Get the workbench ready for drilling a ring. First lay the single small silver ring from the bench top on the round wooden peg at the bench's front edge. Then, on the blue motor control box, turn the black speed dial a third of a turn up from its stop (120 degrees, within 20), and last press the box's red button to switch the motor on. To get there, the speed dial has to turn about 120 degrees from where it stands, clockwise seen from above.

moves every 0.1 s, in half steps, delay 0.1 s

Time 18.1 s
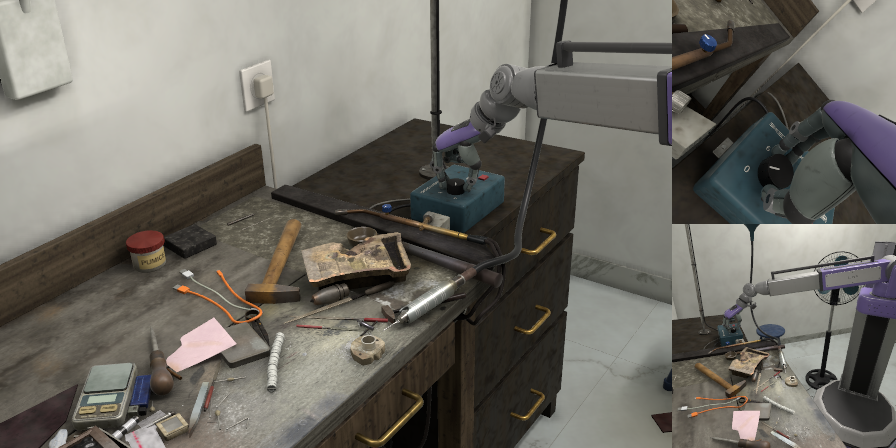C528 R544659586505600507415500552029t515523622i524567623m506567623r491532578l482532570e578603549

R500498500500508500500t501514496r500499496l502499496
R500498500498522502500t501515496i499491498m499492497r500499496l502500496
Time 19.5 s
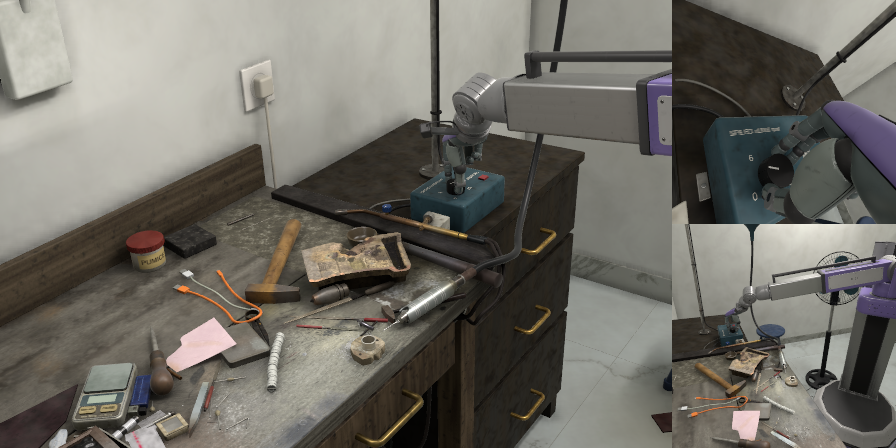C528 R544659587500600500496500600027t514524622i524566623m506566622r492528565l483531557e564604539

R502498498501564504500
R500498498501562504500
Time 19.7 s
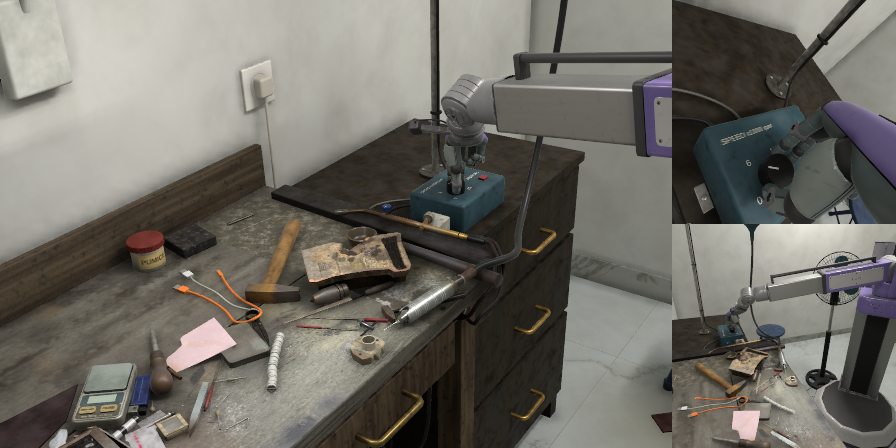C528 R545659587499600500518500598027t514524622i524566623m506566622r492528565l483531557e560604538

R500498498503562506500
R500498498503560504500
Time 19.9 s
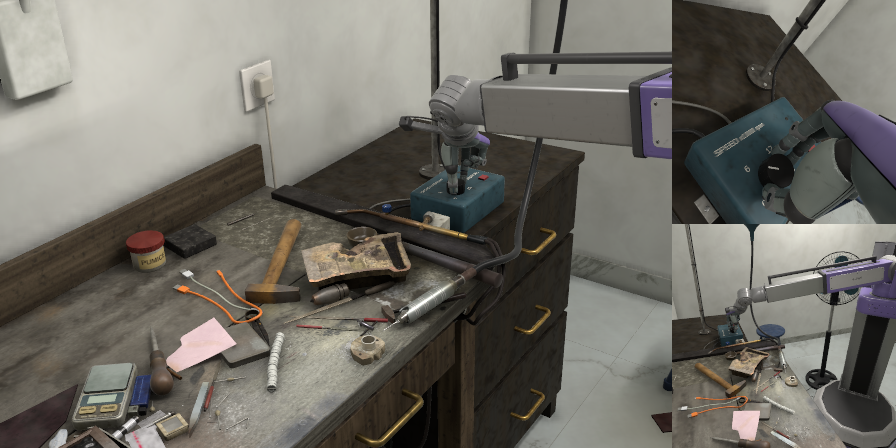C528 R545659587497600501537500593027t514524622i524566623m506566622r492528565l483531557e555604539

R500498498503558504500
R500500498503556504500
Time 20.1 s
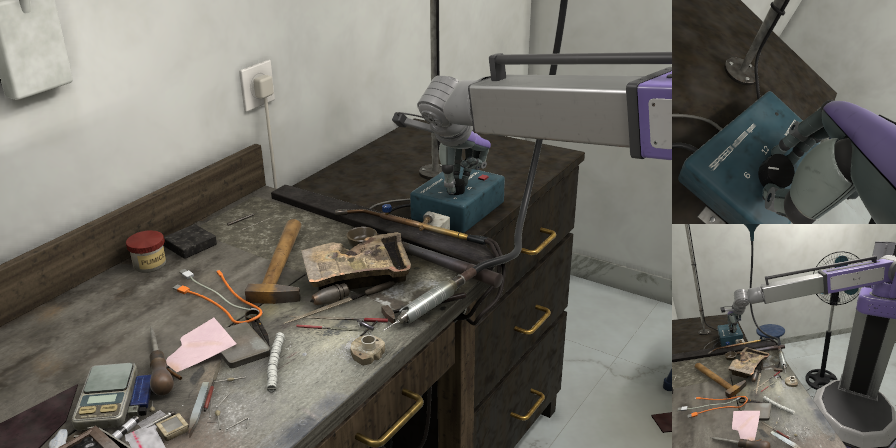C528 R545659587496600503555500584027t514524622i524566623m506566622r492528565l483531557e551604540

R500500498503552504500
R500498498503548504500
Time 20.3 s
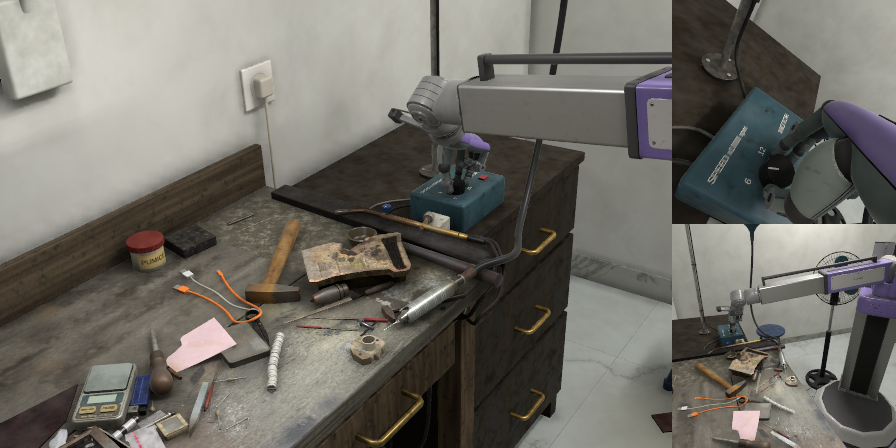C528 R545659587496600505569500572026t513524622i524566623m506566622r492528565l483531557e547604542

R500498498502546502500
R500500498502544502500
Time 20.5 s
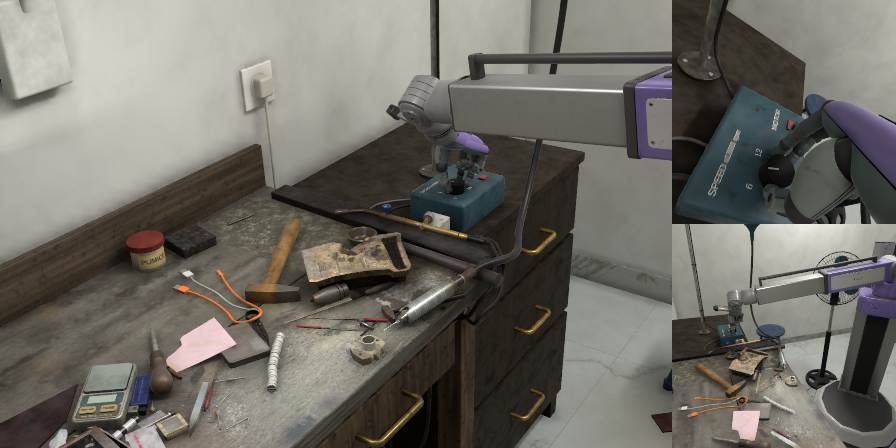C528 R545659587496600506580500561026t513524622i524566623m506566622r492528565l483531557e543604544

R500500498502534502500
R500498498500518502500
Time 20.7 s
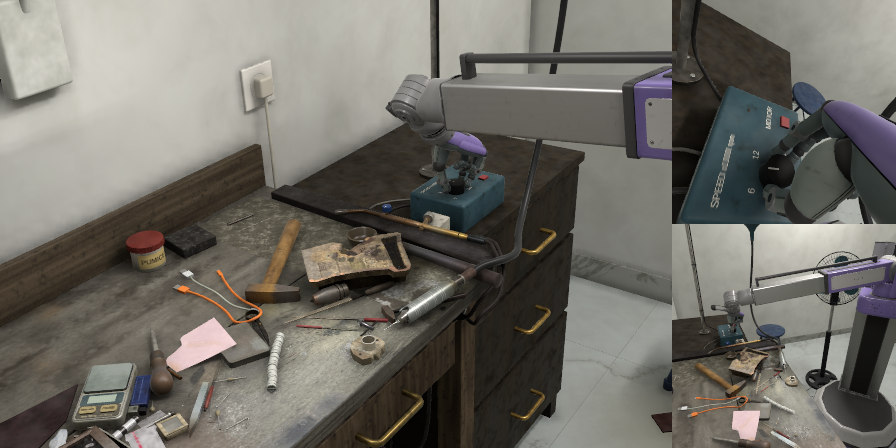C528 R545659587496600508587499549026t513524622i524566623m506566622r492528565l483531557e540605546

hold
hold
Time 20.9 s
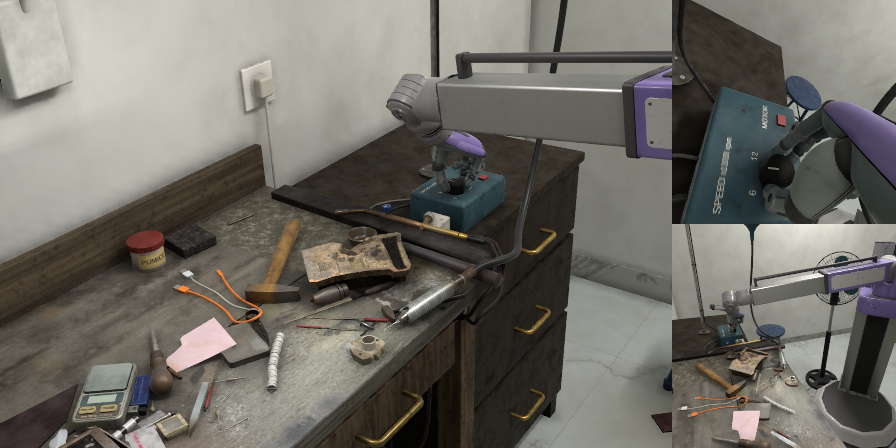C528 R545659586496600508590500544026t513524622i524566623m506566622r492528565l483531557e539605547

Rt503512497i499494499m501495499
Rt501504500i500498500m500498500r500500499
R500496498t500499500i500501500m499500500r500500499
R500492500m499500500r499500500
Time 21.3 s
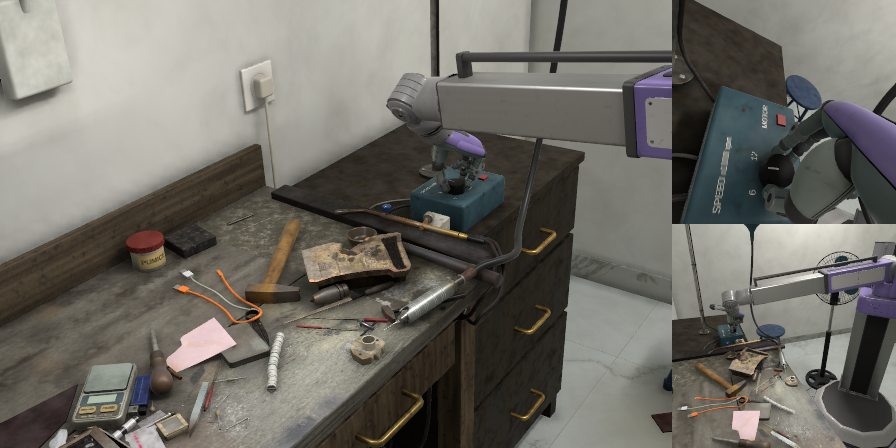C528 R545659586496600508589500545028t513523622i524567623m506567623r492528565l483531557e539604547

R500484500t500499500i500501500m500501500r499500500
R502474500r500500499
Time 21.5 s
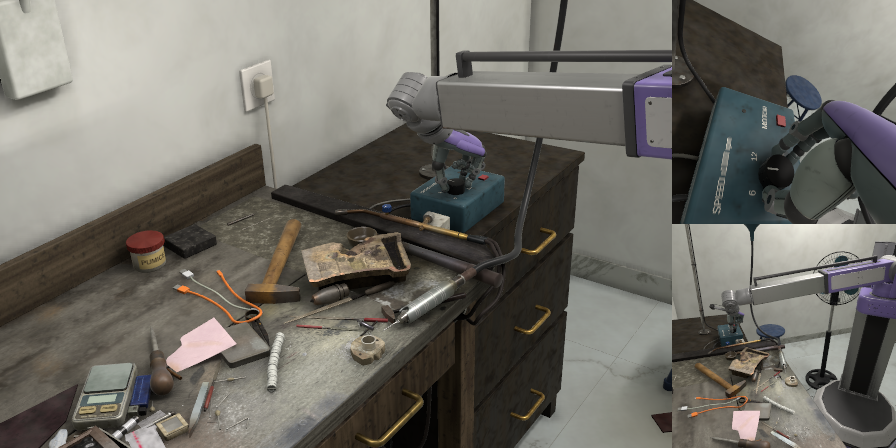C528 R545658587496600508589500545030t513522622i524567623m505567623r492528565l483531557e539604547

R511466506t500497500i500503500m500503499r500500499
R523464517t501494500i500508500m500508500r500500503l500500504
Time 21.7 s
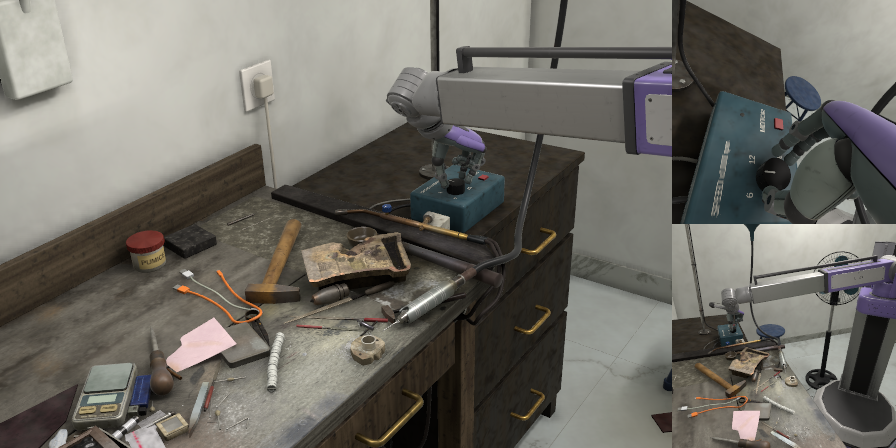C528 R545655587496600508589500545031t513522622i524568623m505568623r492528565l483531557e539602548

R542476532502502500500t501496500i500508500m501508500r500501506
R556492544502502502500t501498500l500500509
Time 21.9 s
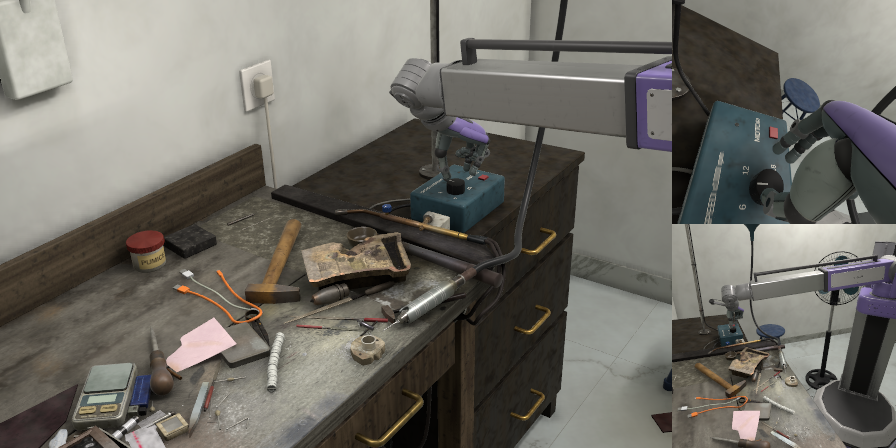C528 R547652589496600508589500545039t514518622i524573623m505573623r492528567l483531559e541599549

R558504547502502502500t501500500l500500505
R551512540i499501500m500501500r500501503l500500506
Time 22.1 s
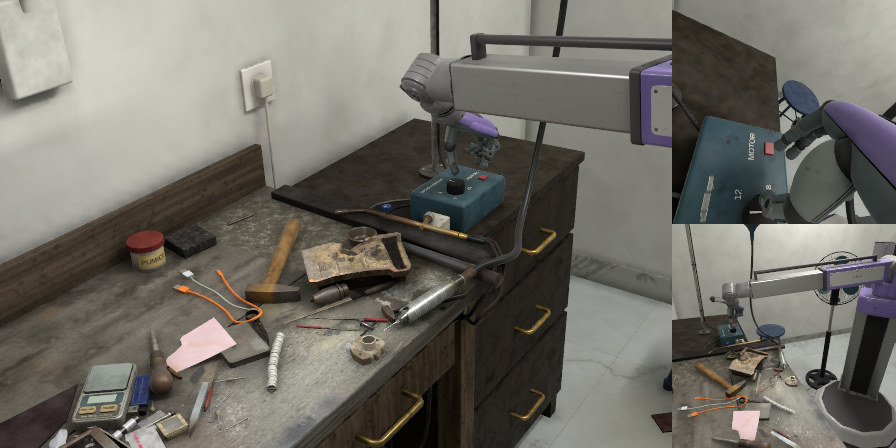C528 R553652593496600509590500544043t514518622i524576623m506576623r492529571l483531563e545599552

R535518527502502500500r500501503l500500504
R521522515r499501503l500500504
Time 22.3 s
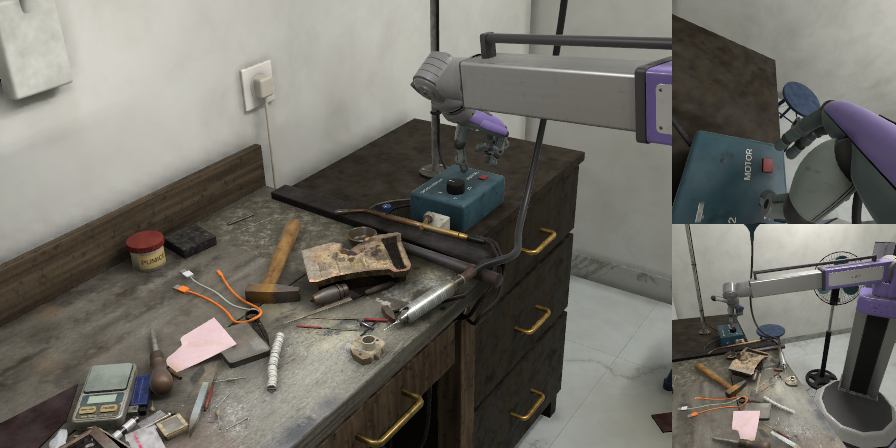C528 R557654597495600509590500544044t515518622i524576623m506577623r492530573l482531566e549600556

R509516505r499501503l500501502
Rl500501502
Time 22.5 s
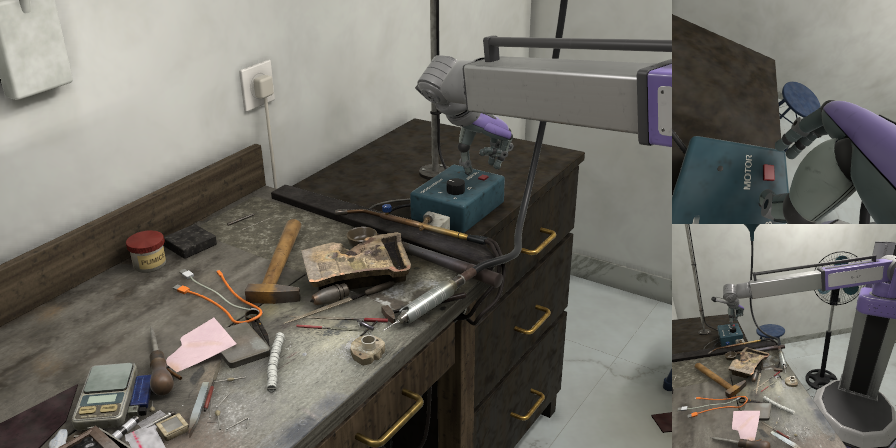C528 R559656598496599509590500543044t515518622i523576623m506577623r492530576l482531568e551602558

Rr500501502l500501502
Rl500501502
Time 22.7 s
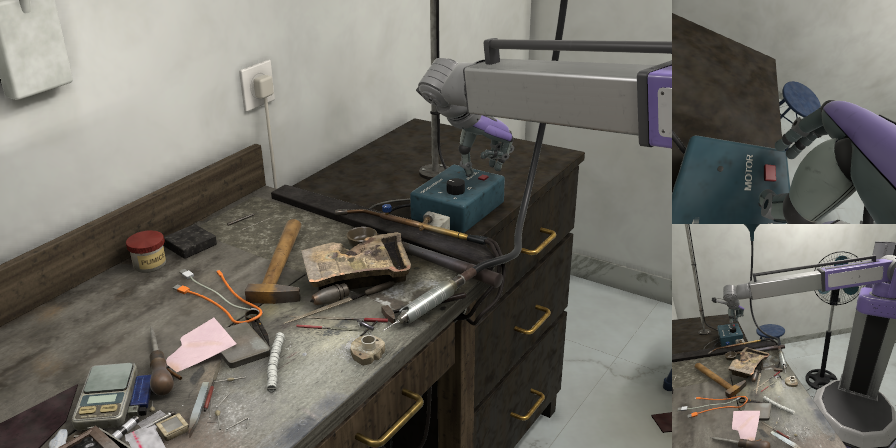C528 R559656598496599509590500543044t515518622i523576623m506577623r491531578l482532570e551603558

Rl500501502
Rt505502501i501504500m500501500
Rt528515499i502522497m500512501r500501503l500501502
Rt548537488i503541488m500530500r496523530l497506513
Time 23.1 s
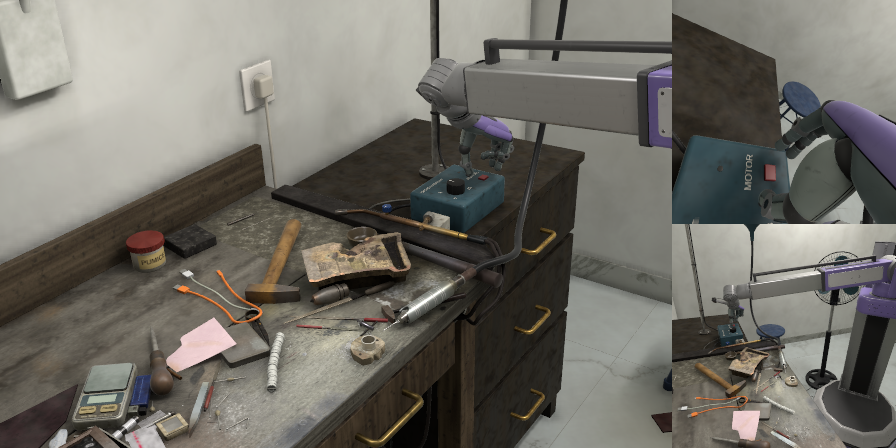C528 R559656598496599509590500543044t516518622i523577623m506577623r491532579l482532570e551603558

Rt547556471i502552475m499559485r492569538l487536531
Rt521564458i501541473m498557476r492593517l480568522
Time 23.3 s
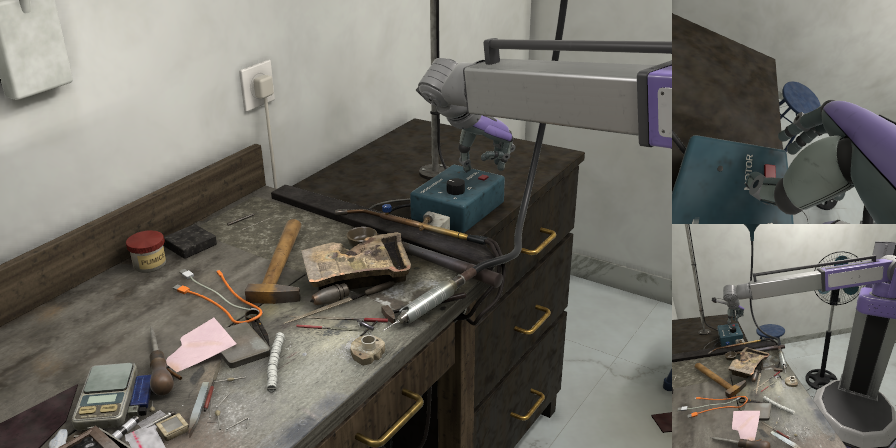C528 R559656598496599509590500543048t543532621i525599620m506590624r491535588l481533574e551603558

Rt493554461i501523480m498534481r495584485l482575499
Rt484532477m499512490l488549485
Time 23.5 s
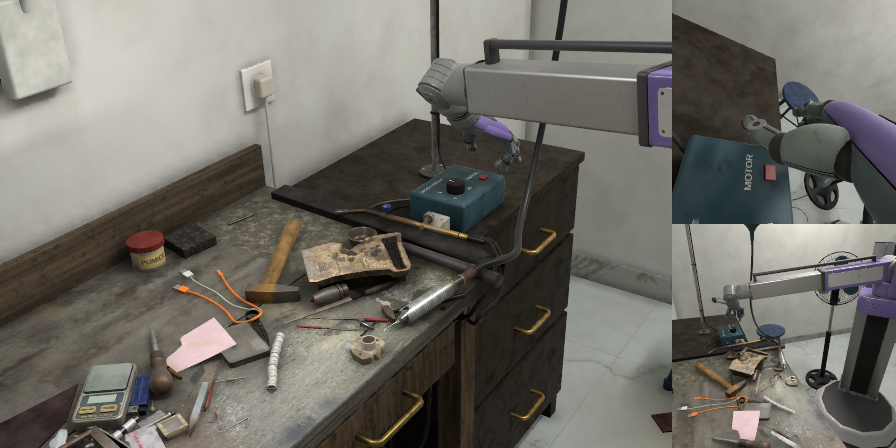C528 R559656598496599509590500543045t572572597i526632602m505633612r484594618l471566601e551603558

Rt493510492i499499501m500501499
Rt495494505i493478519m499483512r500497502l499502497
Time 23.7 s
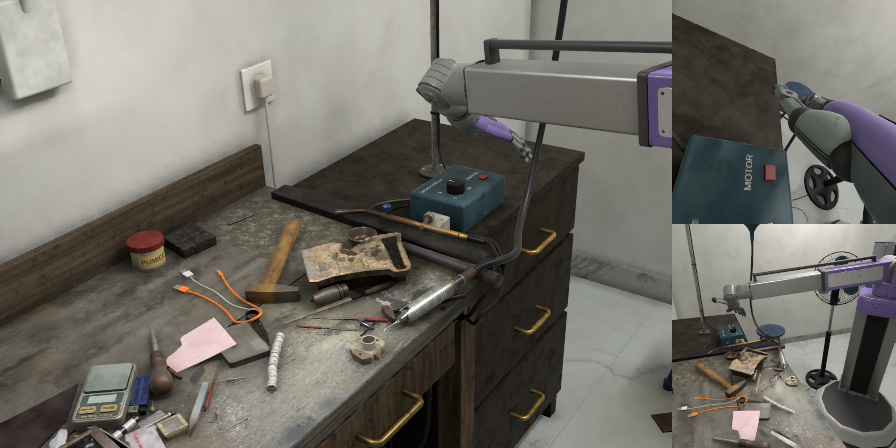C528 R559656598496599509590500543026t562600575i527639593m504644603r482635599l461611591e551603558

Rt493479512i490448529m499438520r502460522l502483511
Rt483466512i493424522m501408499r506415511l510448514
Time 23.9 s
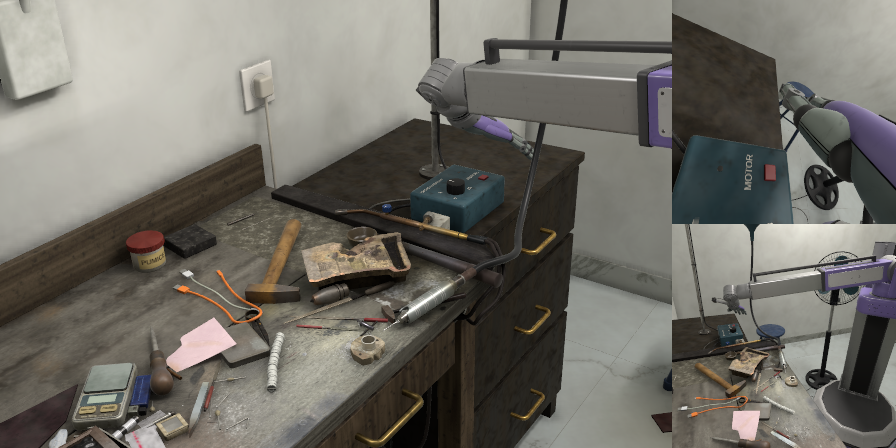C528 R559656598496599509590500543021t559601576i525634599m504640606r482638597l459615587e551603558

Rt473457502i498433507m503416472r508408483l516430496
Rt473463495i501461498m501453466r506436462l517439474
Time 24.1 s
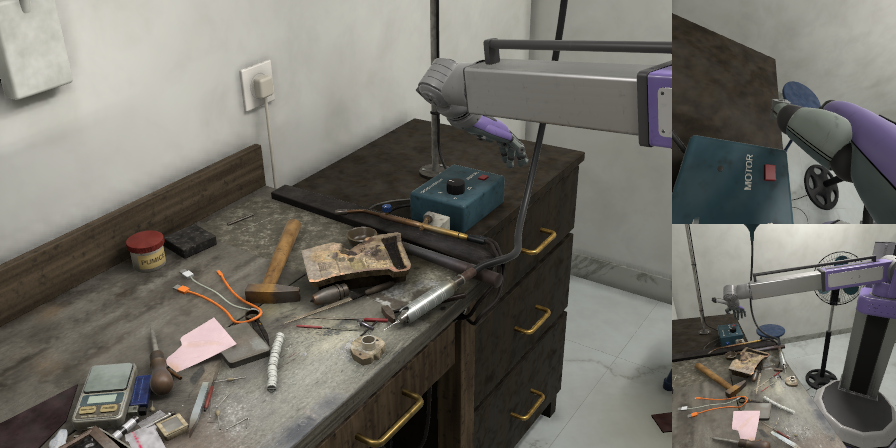C528 R559656598496599509590500543000t550583586i517590622m505585623r485596618l463594600e551603558

R502498500t480476494l517469471
Rt491490498i500496499m501495491
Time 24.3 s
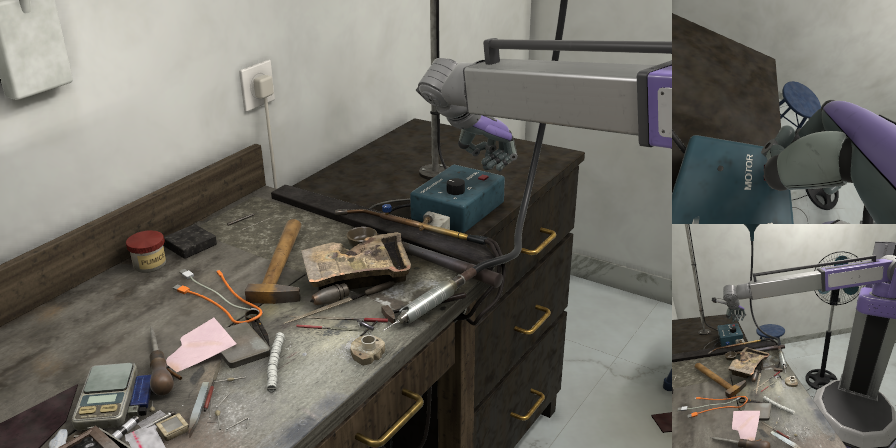C528 R559656598496599509590500543000t532557585i518554621m505541596r490539594l473542589e551603558

Rt495498497r501498495l501498495
R500500498t497499498i500498499l500499498
